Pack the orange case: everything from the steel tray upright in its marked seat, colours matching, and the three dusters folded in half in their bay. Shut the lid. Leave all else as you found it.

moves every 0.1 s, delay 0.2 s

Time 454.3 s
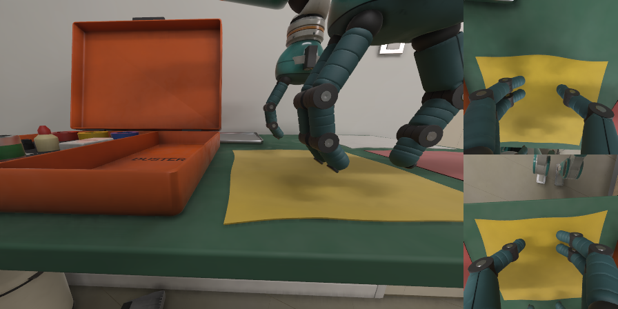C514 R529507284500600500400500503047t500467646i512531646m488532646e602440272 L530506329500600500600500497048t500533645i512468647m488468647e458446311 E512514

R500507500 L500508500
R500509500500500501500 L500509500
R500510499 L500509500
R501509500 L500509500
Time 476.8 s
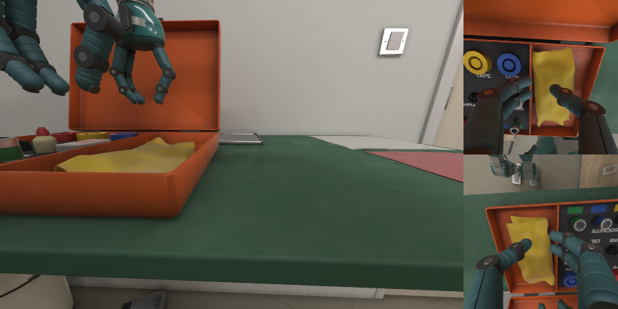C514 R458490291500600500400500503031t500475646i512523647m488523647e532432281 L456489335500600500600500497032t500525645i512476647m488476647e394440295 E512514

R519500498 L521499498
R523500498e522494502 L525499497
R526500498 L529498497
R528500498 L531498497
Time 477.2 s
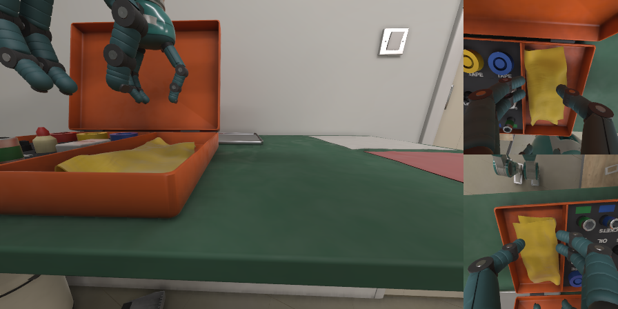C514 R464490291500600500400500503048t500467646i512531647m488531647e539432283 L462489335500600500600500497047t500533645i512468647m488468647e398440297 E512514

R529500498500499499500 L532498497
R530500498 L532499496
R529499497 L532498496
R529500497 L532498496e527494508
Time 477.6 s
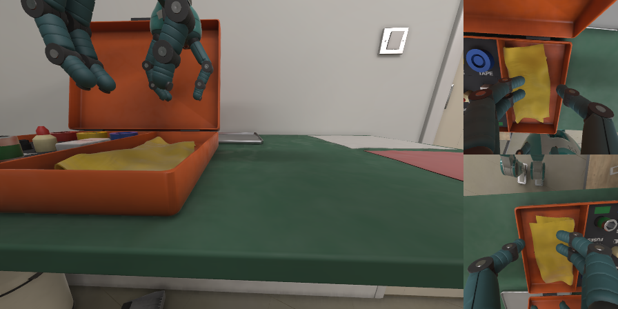C514 R474489290500600500400500503048t500467646i512532647m488532647e550430284 L474488333500600500600500497048t500533645i512468646m488468647e408439303 E512514

R527500498500500500500 L530498497
R524500498e524497496 L527499497
R520500498 L522499498500500500500
R516499499 L517499499
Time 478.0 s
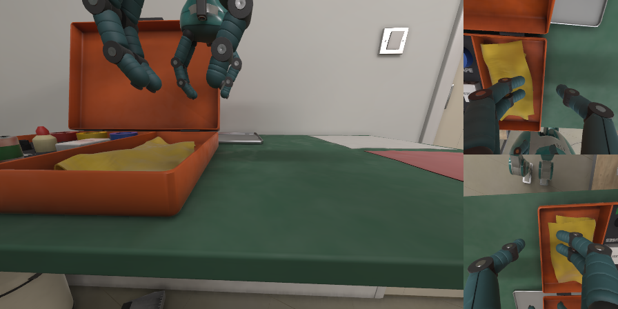C514 R488489289500600500400500502048t500467646i512532647m488532647e563430283 L489487332500600500600500497048t500533645i512468646m488468647e419437307 E512514

R511500499 L512500499
R507500499 L508499499
R503500500
hold
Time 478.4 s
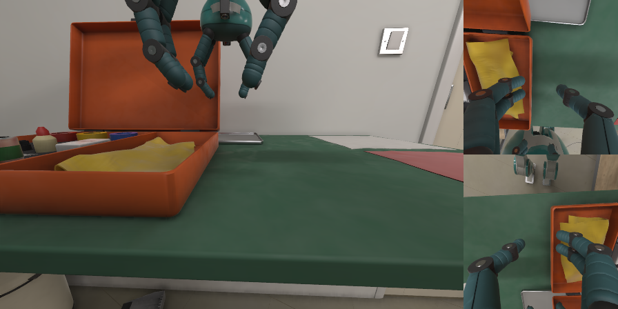C514 R496489288500600500400500502048t500467646i512532647m488532647e570429282 L497487331500600500600500497048t500533645i512468646m488468647e427437308 E512514

hold
hold
R498500500t500496500i500504500m500504500 L498501500500500501500t500505500i500496500m500496500
R495500500500501501500t500488500i500512500m500512500 L495500500t500513500i500487500m500487500
R491499500500501502500t500480500i500520500m500520500 L491500501500499502500t500520500i500480500m500480500
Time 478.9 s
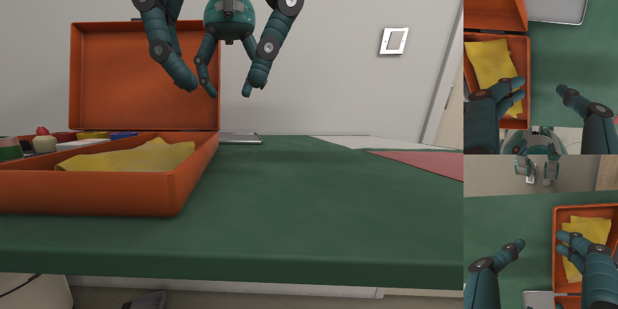C514 R497489288500600500400500502048t500467646i512532647m488532647e571429282 L498487331500600500600500497048t500533645i512468646m488468647e427437308 E512514

R487499500500501503500t500478500i500522500m500522500 L487500501500498503500t500521500i500478500m500478500
R483499501500501504500i500516499 L483500502500497504500
R480499501500502504500 L480500502501496504500
R477499500500502504500 L477500502501496504500
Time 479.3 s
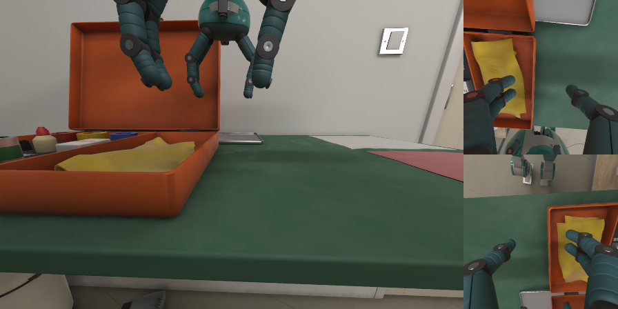C514 R493489288498600500400498504085t500448646i512550648m488550647e569430283 L494487331497600500600503499085t500552646i512450647m488450647e426437308 E512514

R476499500500502505500e486499501 L476500502500496505500
R476499500500502505500 L476500502500496505500
R476500500500502505500 L476501502501496505500e489496495
R476502500500502506500 L477503503501496506500
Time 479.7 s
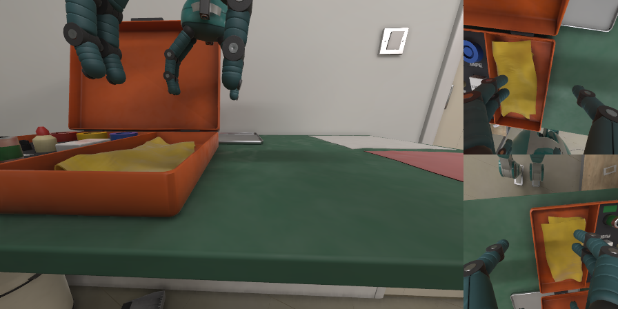C514 R483488289491600500401491507100t500441646i512558647m488557647e563430284 L485487332491600500599509505099t500558646i512442647m488442647e420436307 E512514

R477505500500502507500 L478507504500496506500
R479509500500503508500 L480511505501495507500
R481512500500503509500 L482514506502494509500
R484514499500503509500 L485517506502494510500
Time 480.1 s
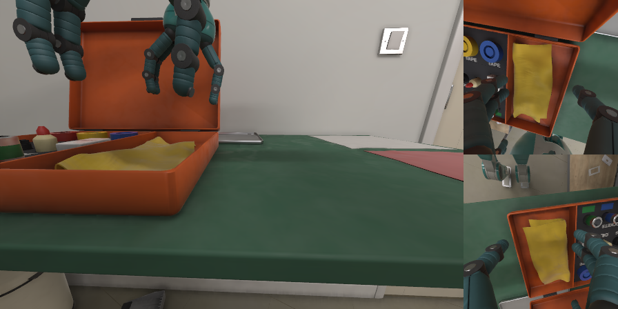C514 R473489289483599500402483510100t500441646i512558646m488557647e557432285 L474488333483598500598517511099t500559645i512442647m488442647e416436305 E512514

R486516499499503509500 L487519506502494509500
R489518499499503507500 L490520505502495507500
R491519500500502505500e500508503 L492520504501497505500
R495516500 L495517502
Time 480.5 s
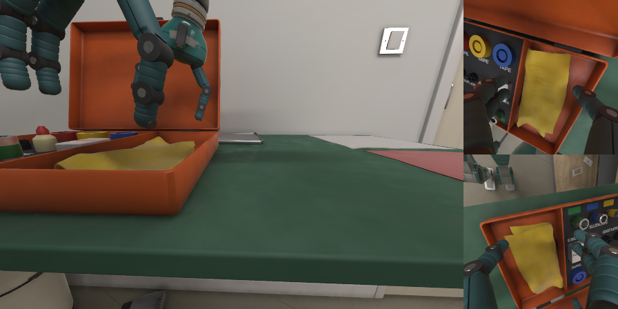C514 R466494288472596501405472514100t500441646i512558646m488557647e557437287 L468494335471596501594528519099t500559645i512442647m488442647e416438306 E512514

R498513499500500501500 L498514501
R500510500 L500510500
R500506500 L500506500
R500503500 L500503500
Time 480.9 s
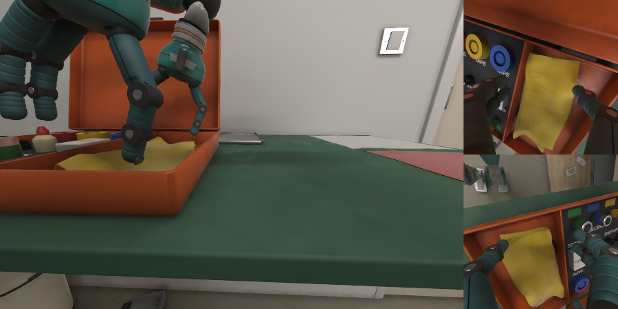C514 R462502288466594501407467516100t500441646i512558646m488557647e557440288 L465503337465594501591533523099t500559645i512442647m488442647e417441307 E512514

R500501500
hold
hold
R500501500 L501500500
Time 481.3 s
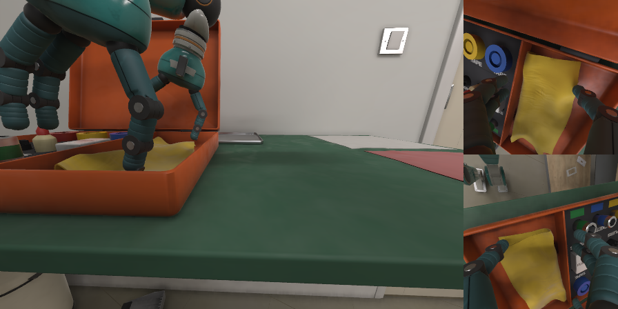C514 R462504288466594501407466516100t500441646i512558646m488557647e557441288 L465505337466594501591533523099t500559645i512442647m488442647e416442307 E512514

R500502500 L502501501
R501504500 L504503501
R501505500 L505505502
R501506500 L504506502
R500506500 L502507501
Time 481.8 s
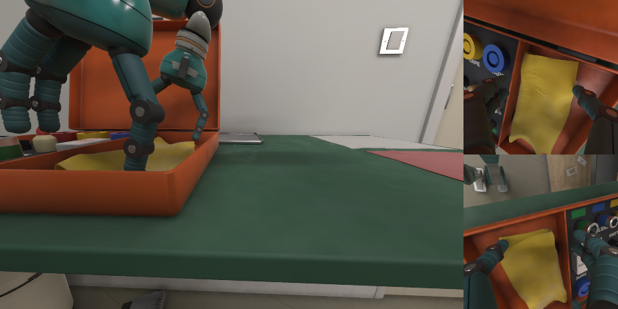C514 R462505288466594501407466516100t500441646i512558646m488557647e557442289 L466505337466594501592533523099t500559645i512442647m488442647e417442308 E512514

R500505500 L498506500
R500505500 L495504500
R500504499 L495502500
L496501500
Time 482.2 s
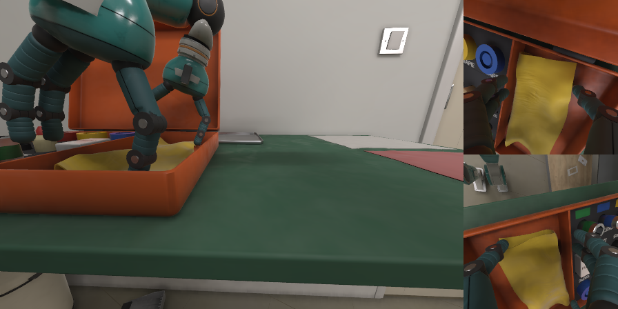C514 R463507288466594501407466516100t500441646i512558646m488557647e557443289 L466508337466594501591533523099t500559645i512442647m488442647e418444308 E512514

hold
R500500500
hold
hold
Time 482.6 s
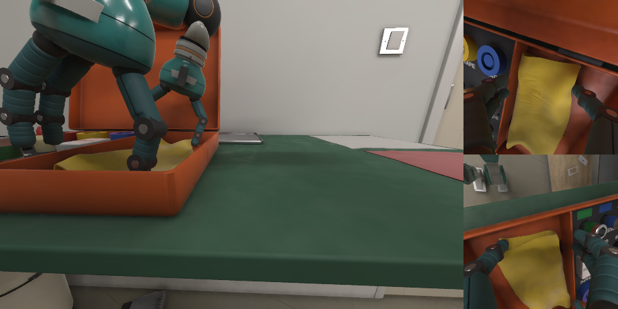C514 R463508288466594501407466516100t500441646i512558646m488557647e557444289 L465508338466594501591533523100t500559645i512442647m488442647e417444308 E512514

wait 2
R500501500
L500501500
R499501500 L499502500
R499501500 L499502500
hold
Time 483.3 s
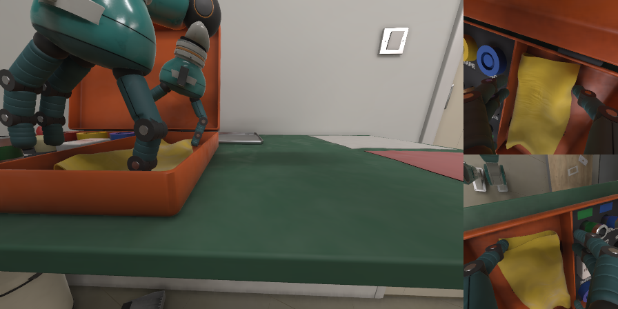C514 R463508288466594501407466516100t500441646i512558646m488557647e557444289 L465509338466594501591533523100t500559645i512442647m488442647e417444308 E512514

R500501500 L500501500
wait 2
Lt500501500
L500501500500499500500
L500501501
R501501500 L500501502500500500500
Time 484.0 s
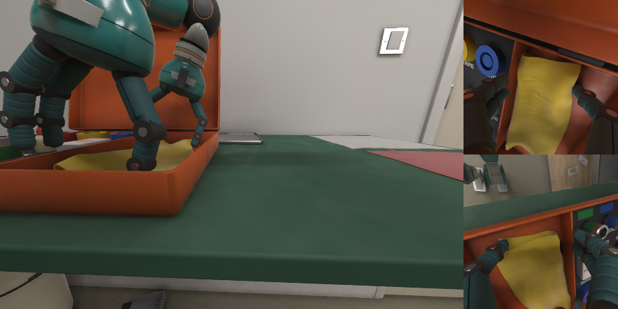C514 R462509288466594501407466516100t500441646i512558646m488557647e556444289 L464509338466594501592533523099t500559645i512442647m488442647e416444308 E512514

R502501501 L501501503
R502501501 L502502504
R503501501t500500499 L502502504t500502500
R503502501 L501501504
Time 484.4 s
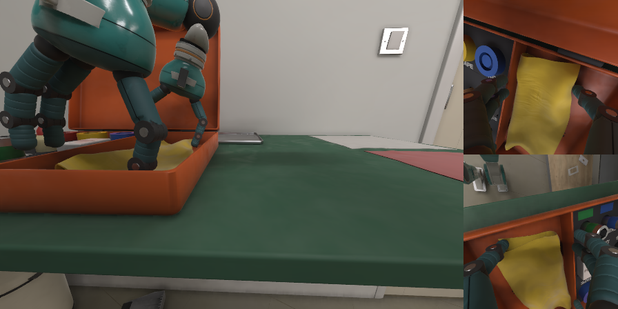C514 R463509288466594501407466516100t500441646i512558646m488557647e557444289 L464509338466594501592533523099t500558646i512442647m488442647e417444308 E512514

R502502501 L501502505
R502501501t500498500 L502502505t500503500
R503501501 L502502505
R503501501 L502502505
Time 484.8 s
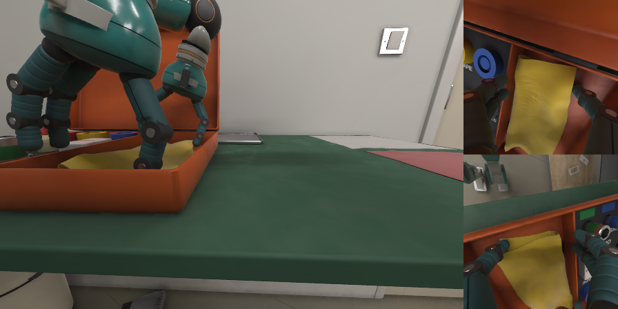C514 R464509289466594501407467516098t500442645i512558646m488557647e558444289 L465509340466594501592532523099t500558646i512442647m488442647e418445309 E512514

R502502501t500497500 L501502504t500504499
hold
R501502501 L500502501
hold
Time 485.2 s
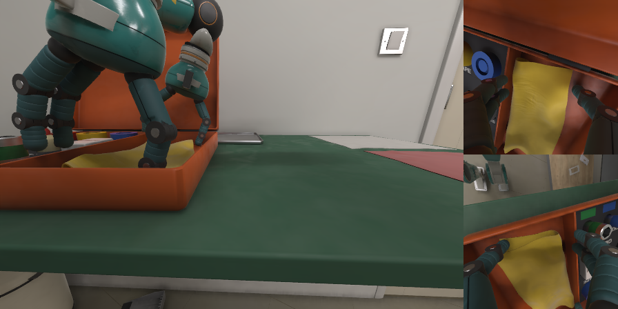C514 R465509289466594501407467516098t500442645i512558646m488557647e558444289 L466509342467594501592532523099t500558646i512442647m488442647e419445309 E512514

Rt500496500
hold
hold
hold
hold
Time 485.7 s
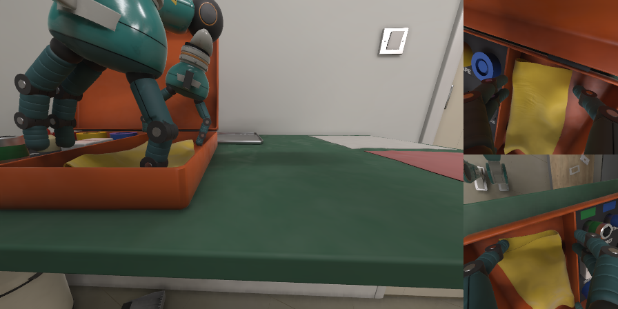C514 R465509289467594501407467516099t500442645i512558646m488557647e559444289 L466509342467594501592532524100t500559645i512442647m488442647e419445309 E512514

Lt500503500
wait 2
R500500500 L500500500
R500498500 L500498500
R500494500t500497500 L501494499t500502500
R501489500t500500501 L501489498t500499500
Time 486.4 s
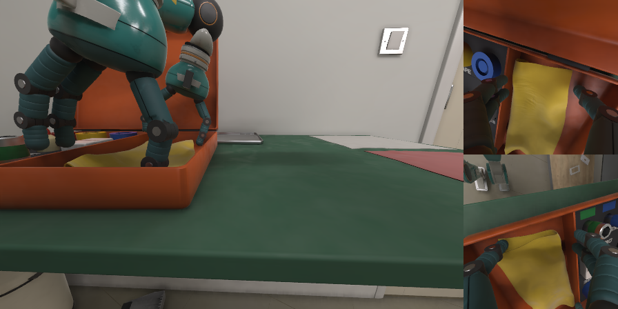C514 R465509289467594501407467516100t500440645i512558646m488557647e559444289 L466509342467594501592532524101t500560645i512442647m488442647e419445309 E512514

R503486500500499499500t500502500 L503486497500501499500t500498500
R505486501500498497500t500503500 L505485496499503497500
R506486502500497496500 L507486495499504495500t500498500
R508487502501497495500 L508487494499505494500
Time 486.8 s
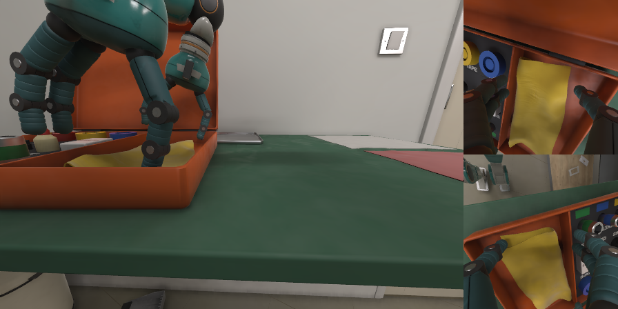C514 R466504289467595501407468515101t500440646i512558646m488557647e559442289 L467504341467595501592532522101t500561645i512442647m488442647e419443309 E512514

R509487501501496494500 L509487494498505494500
R509487501501496493500 L510487494498505494500
R509488502501496493500 L510488494498505494500
R509488501500496494500 L509489493499505495500
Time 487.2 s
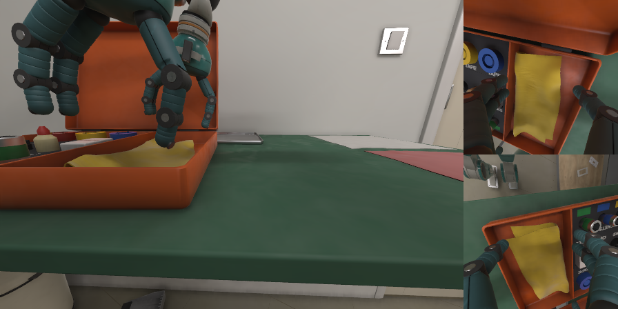C514 R469499289474596500404474511100t500441646i512558646m488557647e559439288 L470499339474597501596525516100t500559645i512442647m488442647e417441307 E512514

R508489501500497495500 L508489494499504495500
R507492501500498496500 L506491496499503496500
R504495501501498497500 L504494498499502497500
R502496501 L503497498499502498500
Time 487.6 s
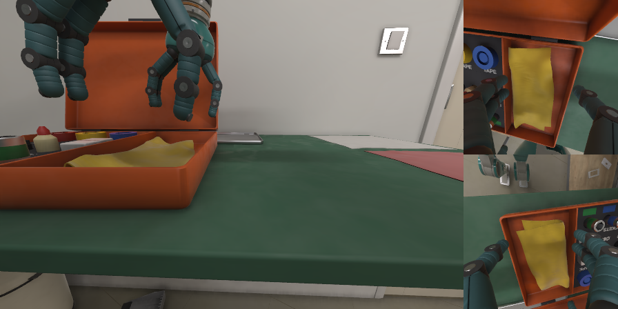C514 R473493290483599500402483505100t500441646i512558646m488557647e558435286 L475493336483599501598517508100t500559645i512442647m488442647e416440306 E512514

R501498500500500499500
hold
hold
Li500501500m500501500
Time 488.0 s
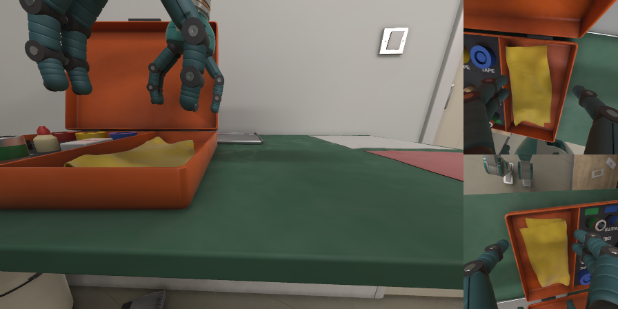C514 R474492290485599500401485504100t500441646i512558646m488557647e558434286 L476492335486599501599514505100t500559645i512442647m488442647e416439306 E512514

L498501501500499501500t500495500i500505500m500505500
L496502502500498502500
L494504504501497504500t500493501i500505501m500504501
L491505505502496505500t500499500i500501500m500501500
L488507506502495507500t500496501i500505500m500506500
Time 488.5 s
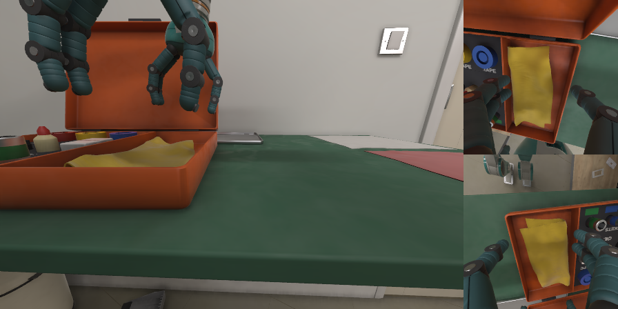C514 R474492290485599500401485504100t500441646i512558646m488557647e558434286 L475493336484599500598516507092t500555645i512446647m488446647e416439306 E512514

L485508508502494508500t500487500i500512500m500513500
L484509509502494508500t500498500i500502500m500502500
L484509509502494508500t500505500i500495500m500495500e503500501
L484509508502494509500e506495500
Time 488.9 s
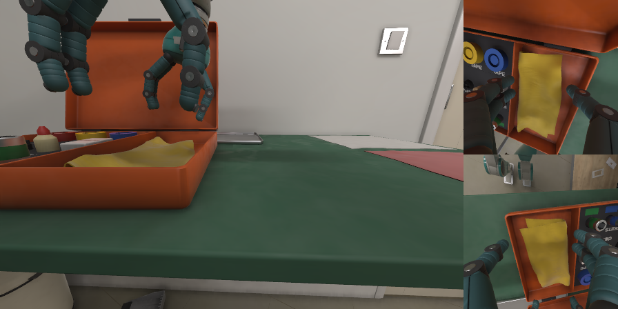C514 R474492290485599500401485504100t500441646i512558646m488557647e558434286 L469496339473596501595526516075t500546646i512454647m488455647e417440307 E512514

Re500497499 L485509508502494509500t500504499e508494500
L489512507502495507500e505499501
L493513506502497504500e503503502
L496515504e501505502
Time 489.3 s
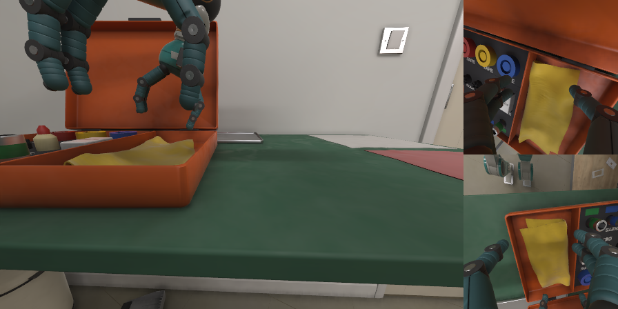C514 R474492290485599500401485504100t500441646i512558646m488557647e558434286 L462500342461592501589537525089t500554646i512447647m488448647e419439307 E512514

L498512502
L500510501
L500508501
L500506501
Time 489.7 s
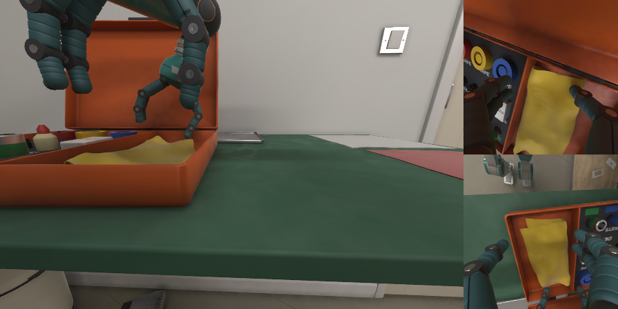C514 R474492290485599500401485504100t500441646i512558646m488557647e558433286 L460505344459591501588539527089t500554645i512447647m488448647e420440308 E512514

L500503500
L500501500
hold
hold
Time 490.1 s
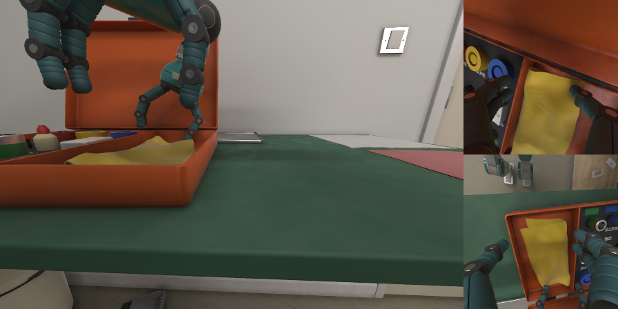C514 R474492290485599500401485504100t500441646i512558646m488557647e558433286 L460507344459591501588539527089t500554645i512447647m488448647e420441308 E512514

hold
L500501500
hold
L500501500
L499501500
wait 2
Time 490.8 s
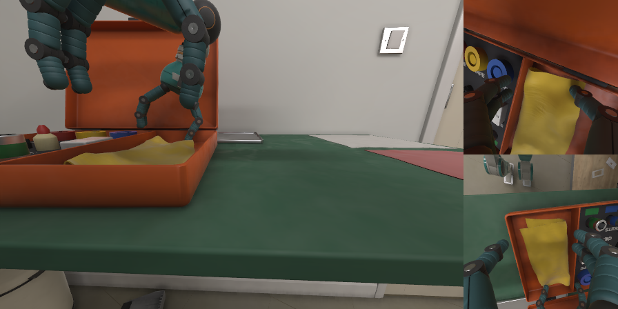C514 R474492290485599500401485504100t500441646i512558646m488557647e558433286 L460507344459591501588539527089t500554645i512447647m488448647e420442308 E512514

hold
L500501500
L500501499
L501501498
L501501497
L502501496
